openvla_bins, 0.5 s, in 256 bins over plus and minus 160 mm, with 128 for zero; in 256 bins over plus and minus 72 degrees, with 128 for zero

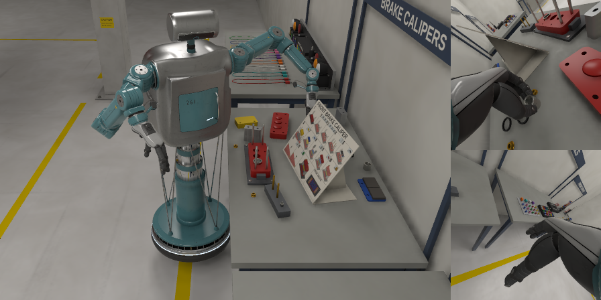R -228 38 1363, -1 85 53, 65 41 -64, 96, tips 15 -12 123, 21 106 124, 4 106 125. L 427 -161 2133, -1 85 53, 0 -53 85, 21, tips 15 -27 124, 24 -62 125, 7 -63 126. Base. Camera 1074, 1 -85 -53

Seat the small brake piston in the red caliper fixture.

128 128 128 128 128 128 255 128 128 128 128 128 128 128 128 128 92 73 55 128 128 128 16 128 128 128 128 128 128 128 128 128 128 128 128
